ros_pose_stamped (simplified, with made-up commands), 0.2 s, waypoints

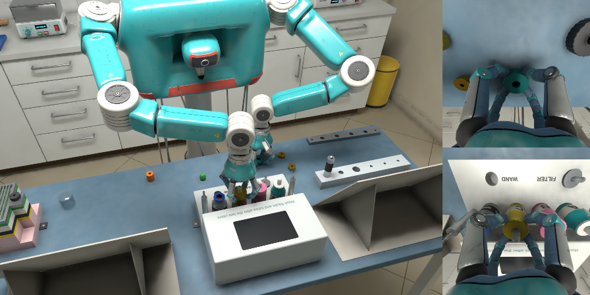R 448 25 118, 1 0 -100, 71 70 1, 40, tips 0 -27 122, 26 0 122, 0 27 122, -27 0 122. L 231 160 13, 0 0 -100, 71 -71 0, 34, tips 0 23 122, 24 0 121, 0 -24 121, -24 0 121. Base. Camera 1069 -171 838, -74 18 -65, 25 97 -2
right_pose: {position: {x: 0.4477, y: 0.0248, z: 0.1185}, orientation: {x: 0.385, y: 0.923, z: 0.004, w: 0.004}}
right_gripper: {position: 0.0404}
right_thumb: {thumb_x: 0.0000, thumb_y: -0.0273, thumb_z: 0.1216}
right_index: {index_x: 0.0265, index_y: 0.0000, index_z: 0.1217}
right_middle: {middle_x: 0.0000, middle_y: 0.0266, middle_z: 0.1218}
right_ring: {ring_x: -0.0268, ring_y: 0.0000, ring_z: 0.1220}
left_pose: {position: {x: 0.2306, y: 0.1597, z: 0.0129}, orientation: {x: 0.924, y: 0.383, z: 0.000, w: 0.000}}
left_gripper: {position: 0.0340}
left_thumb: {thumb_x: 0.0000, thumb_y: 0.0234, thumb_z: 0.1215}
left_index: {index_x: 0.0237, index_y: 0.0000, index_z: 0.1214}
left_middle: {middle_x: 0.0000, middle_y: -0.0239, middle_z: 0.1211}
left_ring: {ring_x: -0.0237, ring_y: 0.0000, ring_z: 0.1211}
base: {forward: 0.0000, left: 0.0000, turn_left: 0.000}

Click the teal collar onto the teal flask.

right_pose: {position: {x: 0.4475, y: 0.0248, z: 0.1183}, orientation: {x: 0.385, y: 0.923, z: 0.004, w: 0.004}}
right_gripper: {position: 0.0505}
right_thumb: {thumb_x: 0.0000, thumb_y: -0.0323, thumb_z: 0.1226}
right_index: {index_x: 0.0318, index_y: 0.0000, index_z: 0.1227}
right_middle: {middle_x: 0.0000, middle_y: 0.0320, middle_z: 0.1228}
right_ring: {ring_x: -0.0321, ring_y: 0.0000, ring_z: 0.1230}
left_pose: {position: {x: 0.2306, y: 0.1596, z: 0.0129}, orientation: {x: 0.924, y: 0.383, z: 0.000, w: 0.000}}
left_gripper: {position: 0.0187}
left_thumb: {thumb_x: 0.0000, thumb_y: 0.0024, thumb_z: 0.1105}
left_index: {index_x: -0.0053, index_y: 0.0000, index_z: 0.1044}
left_middle: {middle_x: 0.0000, middle_y: 0.0051, middle_z: 0.1041}
left_ring: {ring_x: 0.0053, ring_y: 0.0000, ring_z: 0.1042}
base: {forward: 0.0001, left: 0.0000, turn_left: 0.000}
